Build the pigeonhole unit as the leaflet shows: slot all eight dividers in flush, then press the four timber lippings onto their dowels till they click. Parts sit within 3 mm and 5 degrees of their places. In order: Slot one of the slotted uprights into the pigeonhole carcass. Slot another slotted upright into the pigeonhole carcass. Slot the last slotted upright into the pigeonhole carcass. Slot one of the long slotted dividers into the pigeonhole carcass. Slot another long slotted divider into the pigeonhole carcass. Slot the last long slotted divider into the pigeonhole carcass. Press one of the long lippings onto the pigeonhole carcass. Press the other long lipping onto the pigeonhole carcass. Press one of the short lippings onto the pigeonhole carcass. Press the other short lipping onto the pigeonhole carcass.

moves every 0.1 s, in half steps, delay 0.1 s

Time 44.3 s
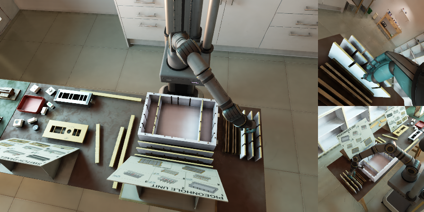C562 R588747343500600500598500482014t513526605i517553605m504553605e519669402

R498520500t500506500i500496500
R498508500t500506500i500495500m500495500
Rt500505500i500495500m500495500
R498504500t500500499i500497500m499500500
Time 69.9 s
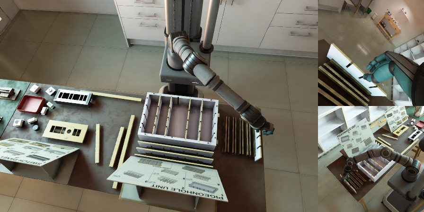C562 R605744339500600500598500482014t513526605i517553605m503553605e526682397

R501546506t500504500i500497500m500497500
R499534504t500506500i500495500m500495500
R498518502t500506500i500494500m500495500
R498508500t500506500i500494500m500495500
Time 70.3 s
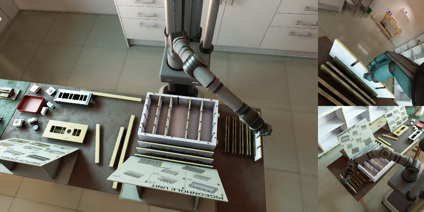C562 R606751340500600500598500482007t513530605i517549606m503549605e526684396

R498504500t500506500i500494500m500495500
R498504500t500507498i500495498m500498499
Rt502521490i499486493m501494496
Rt504532481i498479488m501490494
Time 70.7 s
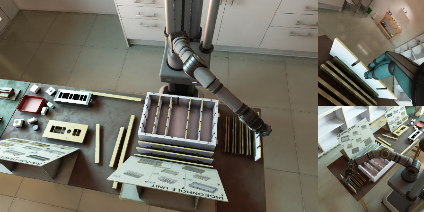C562 R606751340500600500598500482002t513532605i518546606m503547605e526684396

R498496500t505535478i498477486m501489493
R498476500t505534479i498476487m500488494
R498450500m500488494
R496416501
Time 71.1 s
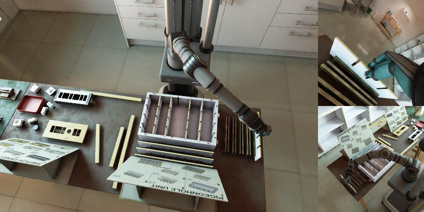C562 R606750340500600500598500482000t513534604i518546605m502546605e526683396

R494390501
R485378504
R469384509502500500500
R436416516
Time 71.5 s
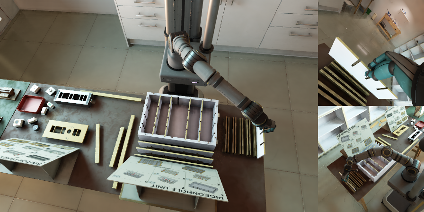C562 R605733340500600500598500482000t513534604i518546606m502547605e524675399

R403452524
R381482531502500498500
R372494535
R370500537504500497500
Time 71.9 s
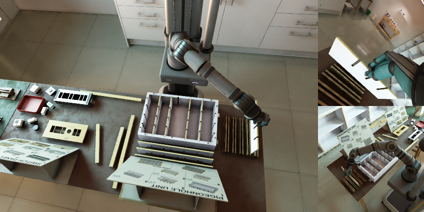C562 R592724343501600500598499482000t513534604i518546606m502547605e514667403

R368500535
R368500535
R368500535504500499500
R370500535
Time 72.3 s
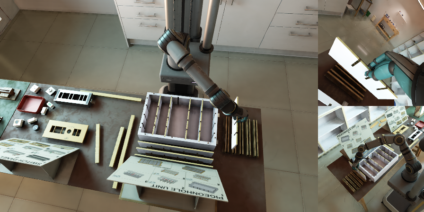C562 R568724350502600501598498482000t513534604i518546606m502547605e495658414

R370500535
R370500535504498497500e431490562
R368500535e435494561
R368500535e441498560
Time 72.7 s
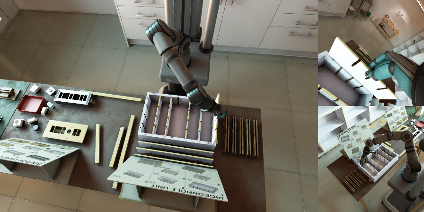C562 R546724355503600502598498482000t513534604i518546606m502547605e483655424

R370500535
R370500535502500500500
R370500535504500497500t505533480i498475485
R370500535
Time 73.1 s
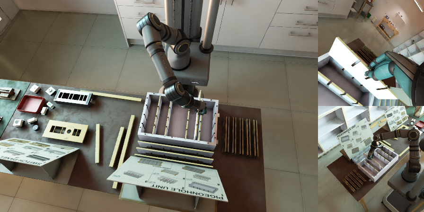C562 R525724361504600503598497482000t513534604i518546606m502547605e475655434

R375504532
R399516526502500500500
R430528517
R463526508
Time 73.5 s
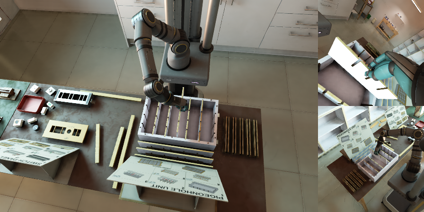C562 R506726366505600504598496482000t513534604i518546605m502546605e470657441

R484516503
hold
hold
hold
